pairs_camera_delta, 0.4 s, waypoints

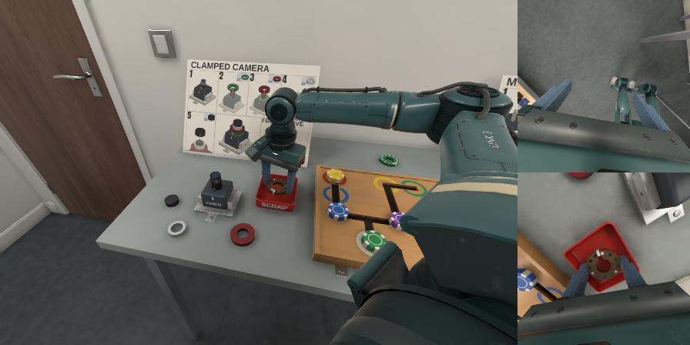R 50 29 592, 1 79 62, -84 -33 43, 56. L -495 198 86, 0 79 62, 79 -38 48, 110. Base. Head -37 38. Camera 1282, 0 -79 -62

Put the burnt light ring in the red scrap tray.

R: position x=+1 y=+19 z=+16 rotation rx=+0.1 ry=+0.0 rz=+0.0 grip=+10 | L: position x=+0 y=+1 z=+0 | base forward=+0 left=+0 turn_left=+0.0 | head pan=+0.1 tilt=+0.0
